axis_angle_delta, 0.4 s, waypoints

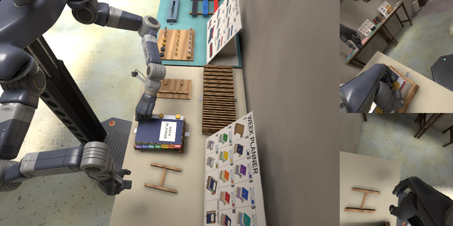R 444 -365 186, 20 54 -82, -28 -77 -57, 29, tips 14 25 124, 23 68 126, 7 69 125, -10 40 66, -22 39 59. L 388 -38 86, 0 1 -100, 25 97 1, 15, tips 18 -26 106, 17 -68 108, 7 -44 73, -10 -40 64, -21 -39 58. Base. Camera 694 -528 956, -19 52 -84, 96 28 -5

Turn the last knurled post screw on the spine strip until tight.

right position: 0.0 0.0 0.0; gripper: 2.9; thumb: 0.0 0.0 0.0; index: 0.0 0.0 0.0; middle: 0.0 0.0 0.0; ring: 0.0 0.0 -0.1; little: 0.0 0.0 0.0
left position: -0.2 0.0 0.0; rotation: -0.01 0.00 1.00 41.9; gripper: 1.4; thumb: 0.0 0.0 0.0; index: -0.1 0.0 0.0; middle: 0.0 0.0 0.2; ring: 0.0 0.0 0.0; little: 0.0 0.0 0.1
base: 0.0 0.0 0.0
